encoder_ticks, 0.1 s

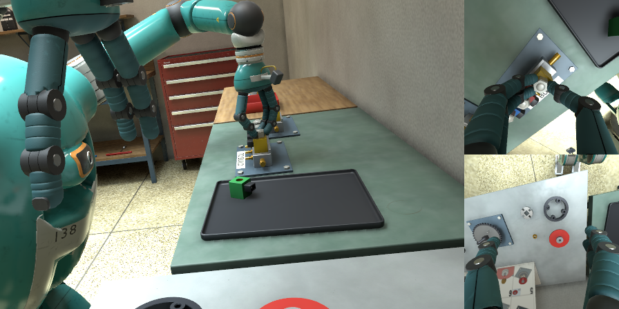R joints 17 134 29 101 -47 94 122, 408 -328 238, 0 0 -100, 0 100 0, 126, tips 0 -75 146, 12 74 147, -12 74 147. L joints 133 90 -98 118 -71 83 -79, 445 274 87, 0 0 -100, -67 -74 0, 14, tips 0 16 145, 12 -14 145, -12 -16 146. Torso joints 387. Base. Camera 574 -616 317, -20 93 -30, 98 17 -13
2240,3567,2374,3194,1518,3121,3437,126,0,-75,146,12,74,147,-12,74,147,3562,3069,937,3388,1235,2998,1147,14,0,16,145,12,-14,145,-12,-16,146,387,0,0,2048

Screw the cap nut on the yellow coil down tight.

2244,3568,2376,3193,1519,3124,3438,126,0,-75,146,12,74,147,-12,74,147,3568,3074,934,3388,1237,3000,824,0,0,-6,134,12,-1,140,-12,2,139,385,0,0,2048
